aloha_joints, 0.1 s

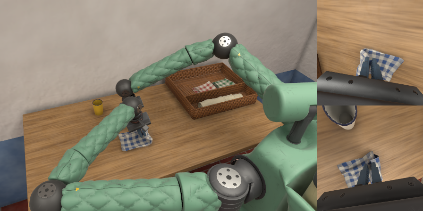R joints 116 -9 -122 79 -54 79 83, 714 257 92, -9 -25 -96, -18 -95 26, 10. L joints 92 70 -91 128 98 -77 48, 597 283 91, 1 -26 -96, 17 95 -26, 8. Torso joints 538. Base. Camera -225 696 1019, 67 -40 -63, -49 -87 4
[1.604, 1.219, -1.583, 2.237, 1.715, -1.347, 0.838, 0.07, 2.024, -0.164, -2.124, 1.377, -0.945, 1.377, 1.451, 0.09, 0.538, 0.000, 0.000, 0.000]

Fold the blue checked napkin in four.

[1.582, 1.265, -1.575, 2.214, 1.753, -1.317, 0.761, 0.05, 1.984, -0.208, -2.102, 1.301, -0.970, 1.458, 1.454, 0.05, 0.537, 0.000, 0.000, 0.000]
